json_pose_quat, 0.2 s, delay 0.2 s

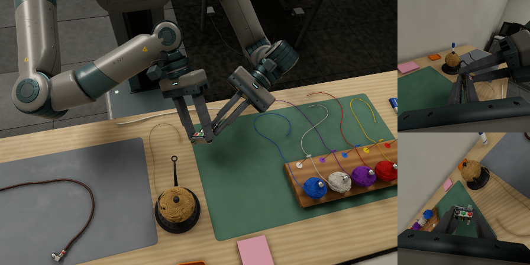R 639 82 908, 71 15 -68, -50 -57 -65, 54. L 635 121 920, 43 -81 -40, -76 -56 32, 11. Base. Camera 941 -34 1519, -45 16 -88, 27 96 4
{"right": {"position": [0.639, 0.082, 0.908], "rotation": [0.243, -0.828, 0.397, -0.314], "gripper": 0.054}, "left": {"position": [0.635, 0.121, 0.920], "rotation": [0.361, 0.780, -0.297, 0.415], "gripper": 0.011}, "base": [0.000, 0.000, 0.000]}

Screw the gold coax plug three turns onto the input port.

{"right": {"position": [0.637, 0.084, 0.908], "rotation": [0.245, -0.829, 0.394, -0.313], "gripper": 0.044}, "left": {"rotation": [0.318, 0.776, -0.311, 0.447], "gripper": 0.000}}
